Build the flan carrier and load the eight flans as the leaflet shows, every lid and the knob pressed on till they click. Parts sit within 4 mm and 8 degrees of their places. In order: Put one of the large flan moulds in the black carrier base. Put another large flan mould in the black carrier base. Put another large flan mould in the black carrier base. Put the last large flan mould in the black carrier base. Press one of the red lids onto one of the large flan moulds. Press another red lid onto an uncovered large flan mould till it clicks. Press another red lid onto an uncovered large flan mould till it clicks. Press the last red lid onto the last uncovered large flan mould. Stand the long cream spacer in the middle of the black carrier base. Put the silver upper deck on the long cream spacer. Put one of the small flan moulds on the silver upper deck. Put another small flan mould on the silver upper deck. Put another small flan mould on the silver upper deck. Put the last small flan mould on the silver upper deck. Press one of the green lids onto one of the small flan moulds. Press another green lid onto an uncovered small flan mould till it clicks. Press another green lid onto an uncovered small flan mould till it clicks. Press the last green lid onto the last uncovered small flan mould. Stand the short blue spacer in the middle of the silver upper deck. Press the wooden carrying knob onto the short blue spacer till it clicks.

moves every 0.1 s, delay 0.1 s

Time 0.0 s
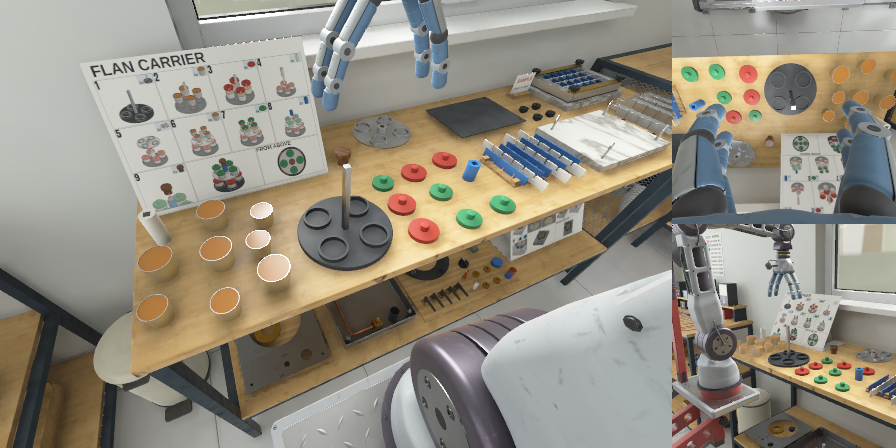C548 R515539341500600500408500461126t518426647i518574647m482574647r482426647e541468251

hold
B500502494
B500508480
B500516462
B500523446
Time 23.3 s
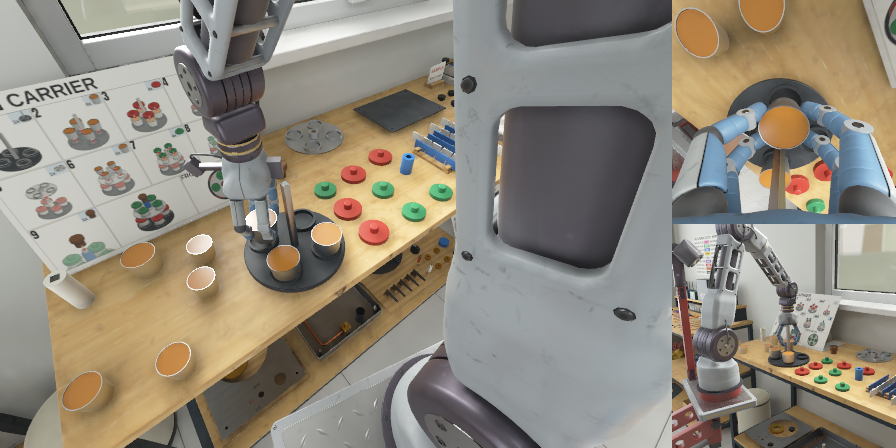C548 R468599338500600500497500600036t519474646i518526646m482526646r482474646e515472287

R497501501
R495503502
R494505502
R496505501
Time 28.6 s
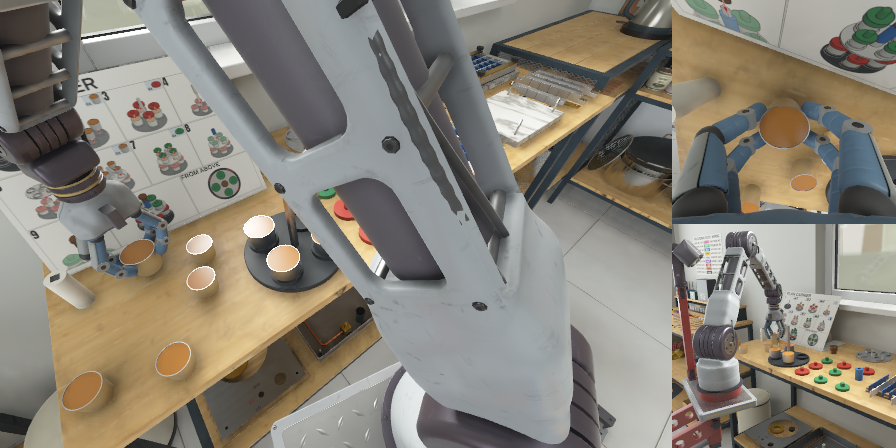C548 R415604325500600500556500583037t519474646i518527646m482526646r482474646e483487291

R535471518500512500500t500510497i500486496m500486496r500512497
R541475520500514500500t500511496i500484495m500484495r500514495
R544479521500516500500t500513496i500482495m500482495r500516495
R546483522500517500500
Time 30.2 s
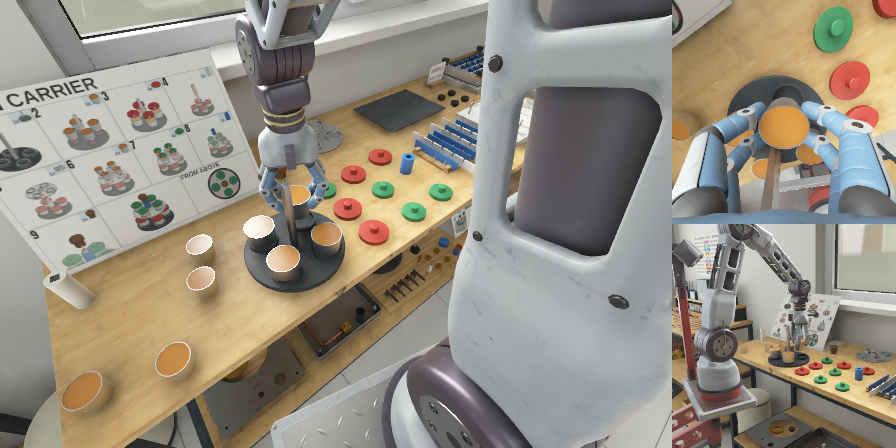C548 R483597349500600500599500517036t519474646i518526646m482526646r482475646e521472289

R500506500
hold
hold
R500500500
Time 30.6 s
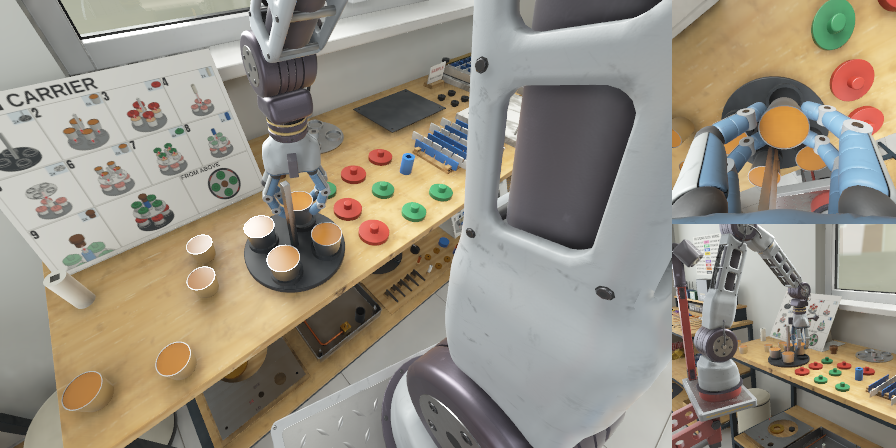C548 R483599349500600500599500516036t519474646i518526646m482526646r482475646e520472290

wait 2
R500501503i501483494m501483494r501516495
R500503505t499512496i501483494m501483494r501516495
R501505506i501483495m501483495r501516496
R501505504i501483495m501483495r501516496
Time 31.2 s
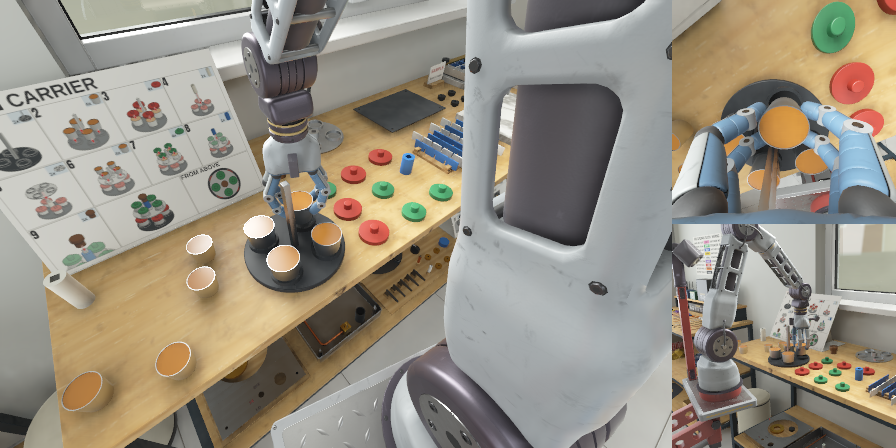C548 R484600351500600500599500516036t519474646i518526646m482526646r482475646e520473292

R500507503i501483495m501483495r501516495
R499509501i501483495m501483495r501516495
R500510500i501483495m501483495r501516495
R500509500i501483495m501483495r501516495
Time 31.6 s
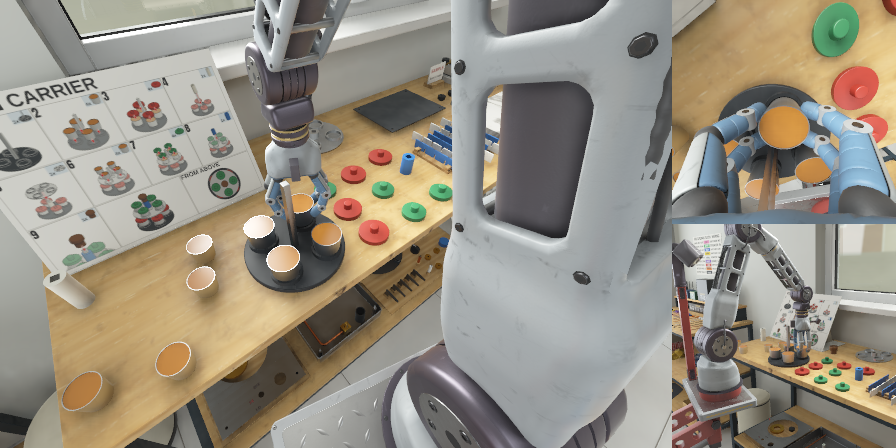C548 R484603352500600500599500516036t519474646i518526646m482526646r482474646e518474294

Ri501483495m501483495r501516495
R500502500i501483495m501483495r501516495
Ri501483495m501483495r501516495
Ri501483495m501483495r501516495
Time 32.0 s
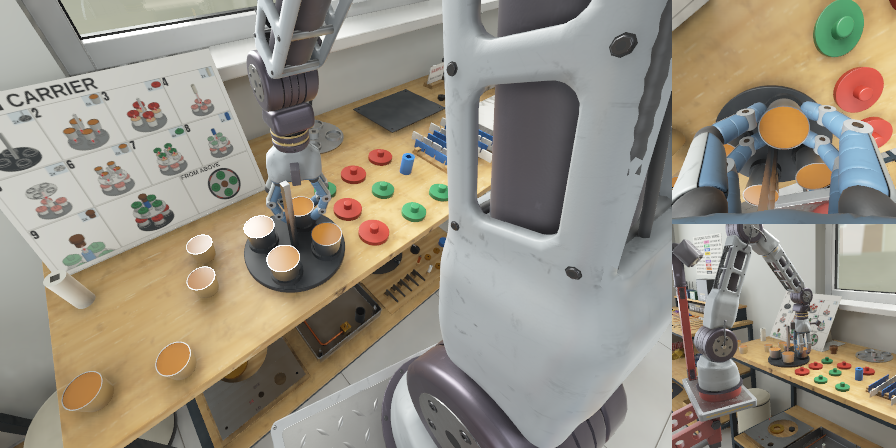C548 R484605352500600500599500516038t519473646i518527646m482526646r482474646e518474296

Ri502483495m502483495r502516495
Rt500506498i501491498m501491498r501508498
Rt500499500i500499500m500499500r500501500
R500500500i500501500m500501500r500499500
R500499500
Rt500499500i500501500m500501500
R500498500m500501500r500499500
R500493500t500495500i500505500m500505500r500495500
R501483500t500493500i500508500m500508500r500491500
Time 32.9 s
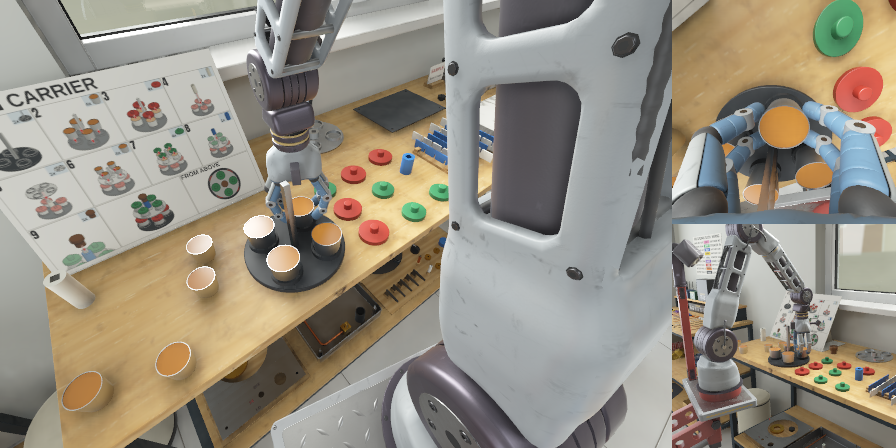C548 R484604352500600500599500516041t519472646i518529646m482528646r482472646e518474295

R505476503500498500500
R511474509500494500500i500503500m500504500r500496500
R520481516500491500500
R531492523500489500500
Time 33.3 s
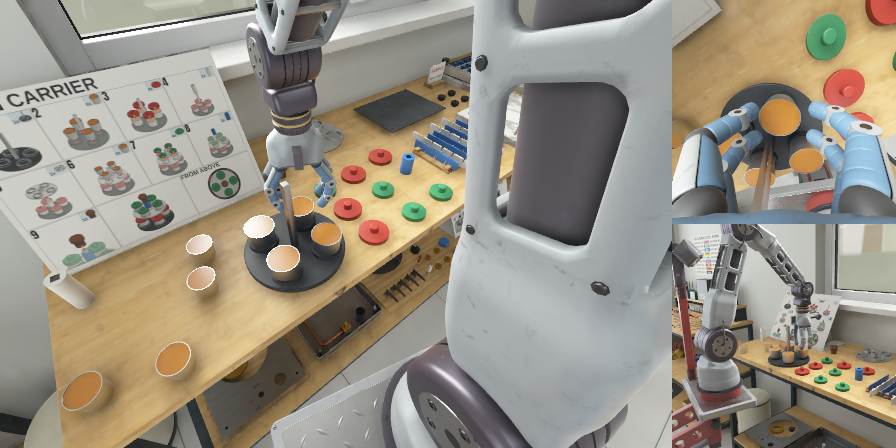C548 R487595354500600500598500522055t519465646i518536646m482535646r482464646e523472290

R538505527500487500500
R539515527500486500500
R533522521500487500500
R523525514500490499500
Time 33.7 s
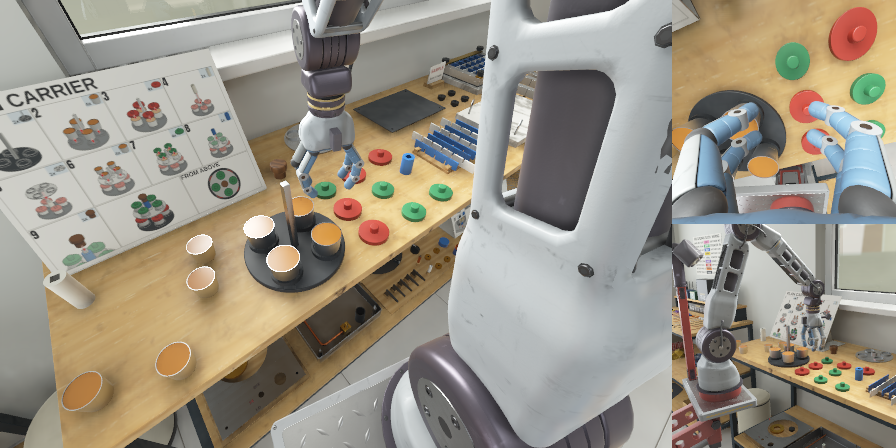C548 R499597363499600500593501537055t519465646i518536646m482535646r482464646e525473295

R512521506501494499500
R505514502
R501506500
R500503501500500500500
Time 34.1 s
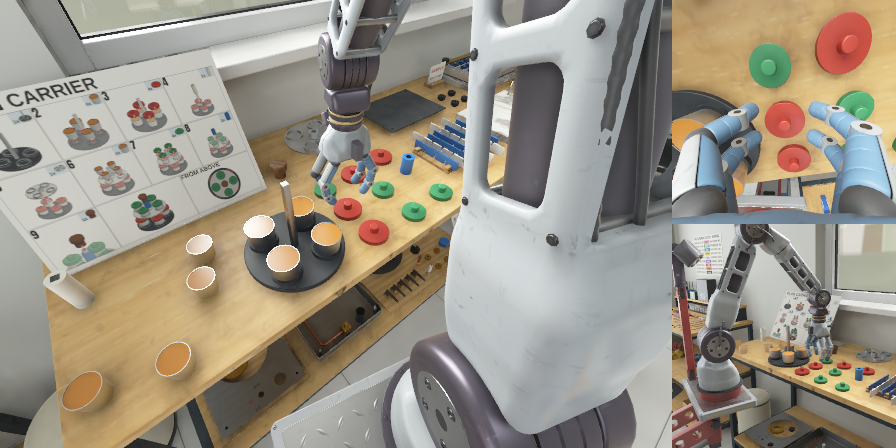C548 R506605366500600500589500546055t519465646i518536646m482535646r482464646e525475302

R499501500
hold
hold
hold
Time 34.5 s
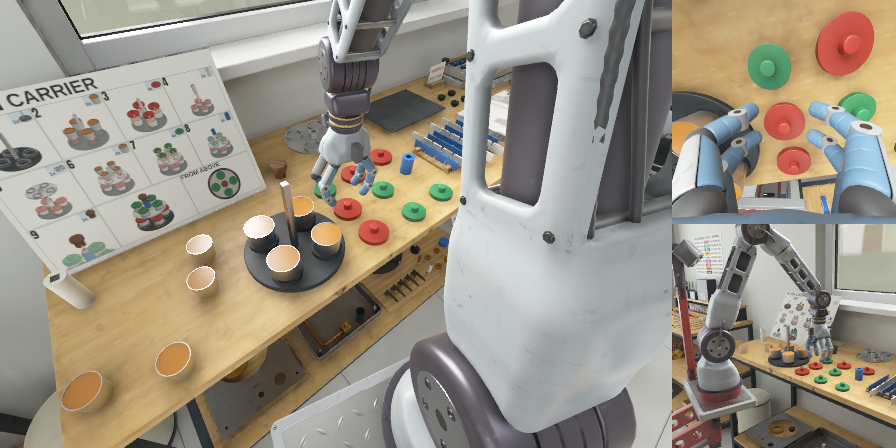C548 R506606366500600500589500546055t519465646i518536646m482535646r482464646e525476303

R500502500t500501500i500499500m500499500r500501500
R500505499t500505500i500495500m500495500r500505500
R500509499t500508500i500492500m500492500r500508500
R500510500t500510500i500489500m500489500r500511500
R500511500t500511500i500489500m500488500r500511500
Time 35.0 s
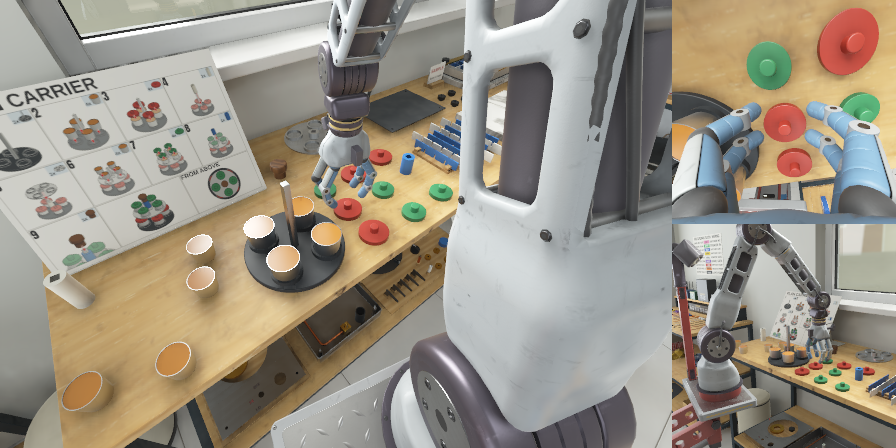C548 R506607366500600500589500546047t519469646i518532646m482532646r482468646e525476304

R500509500t500511500i500489500m500489500r500511500
R500506500t500511500i500489500m500489500r500511500
Rt500510500i500489500m500489500r500511500
Rt500502499i500496499m500496499r500504499
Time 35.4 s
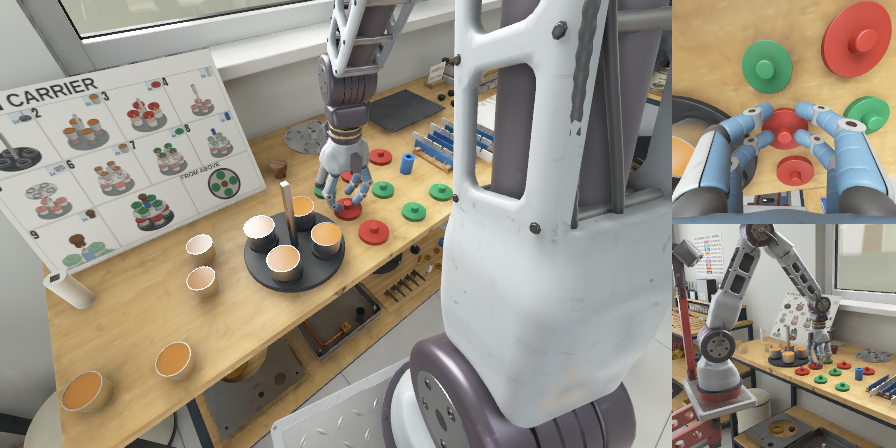C548 R506611366500600500589500546020t519483646i518519646m482519646r482481646e524477307

Rt500505498i500492497m500491497r500508497
Ri500493497m500491496r500509496
Rt500505499i500493498m500490497r500509497
Rm500491497
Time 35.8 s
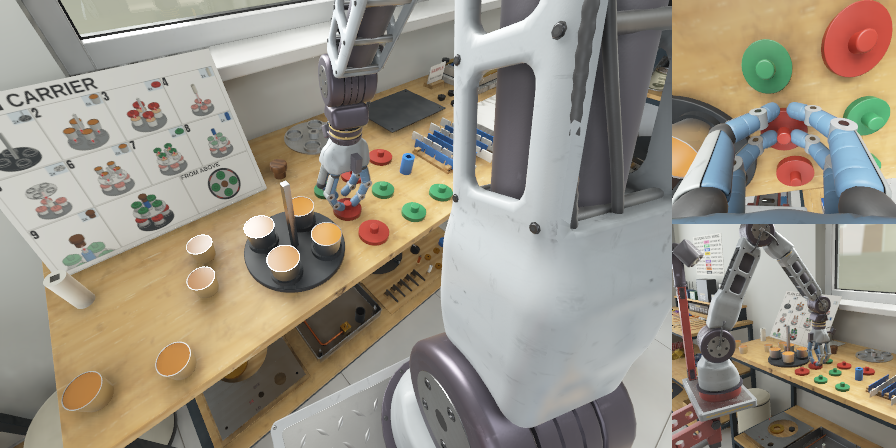C548 R506611366500600500589500546004t519490645i518510644m482514646r482485646e524477307

hold
hold
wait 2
R498489499500501500500
R494477497500502500500
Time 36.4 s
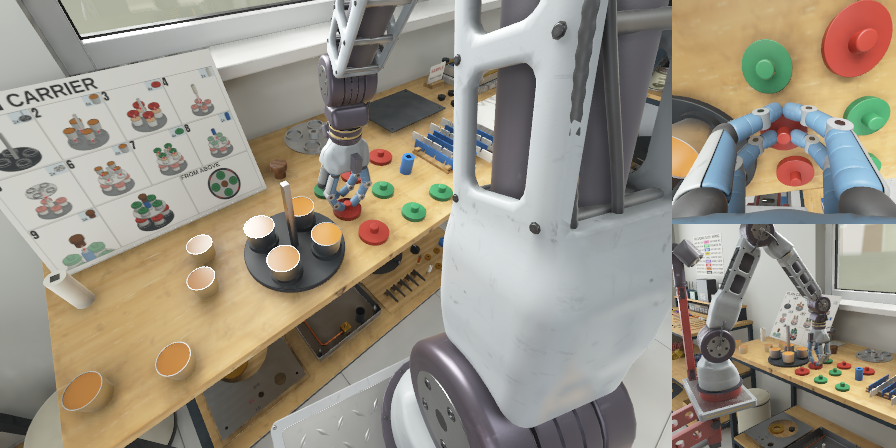C548 R506611366500600500589500546000t519492644i518506644m482514646r482485646e524477307

R487464491500504500500
R479459486500506500500
R473457479500508500500
R470462476500509500500
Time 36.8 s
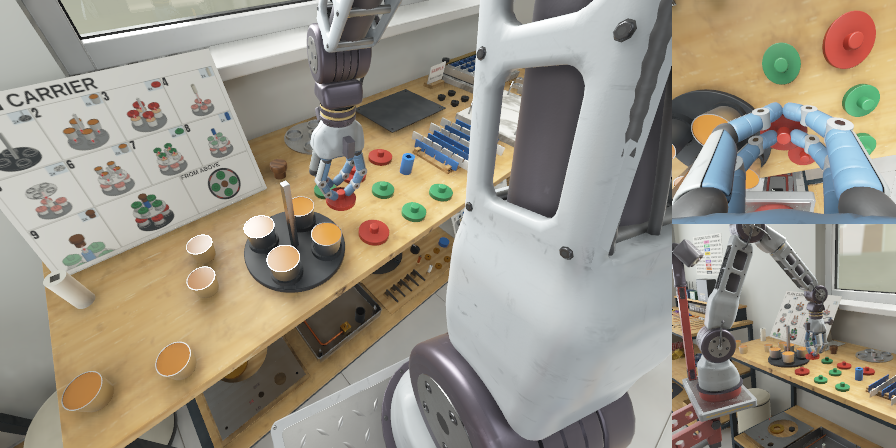C548 R501599363500600500591500541000t519492644i518506644m482514646r482485646e525473296

R467470475499509500500
R465480478499507500500
R472494486499504500500
R483504493500502500500
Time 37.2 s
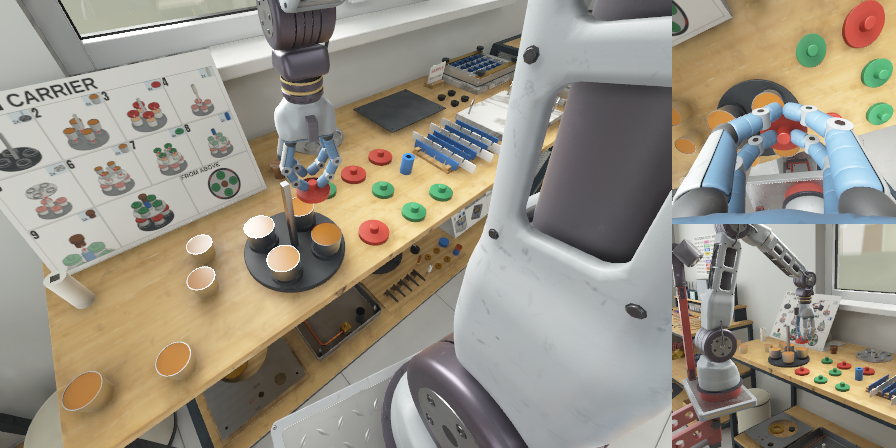C548 R488586354500600500595500530000t519492644i518506644m482514646r482485646e525470285

R493509499
R498507499
hold
R500501500
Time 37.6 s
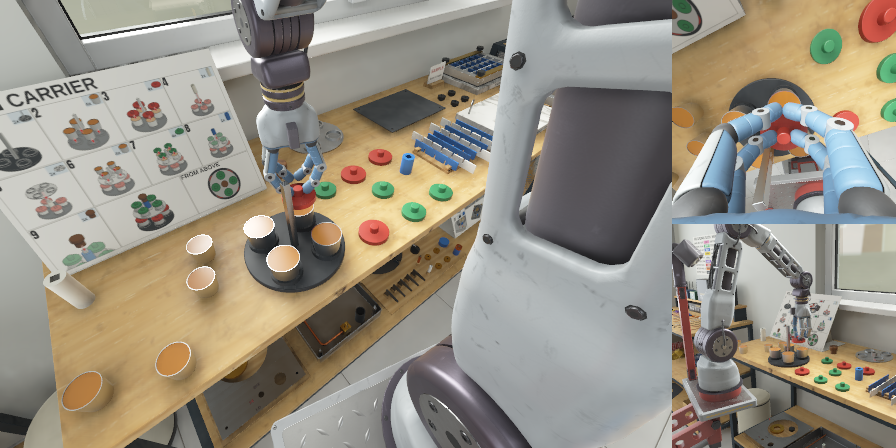C548 R483588352501600500596499528000t519492644i518506644m482514646r482485646e523471286

hold
hold
R499505506
R498511511
R498516512
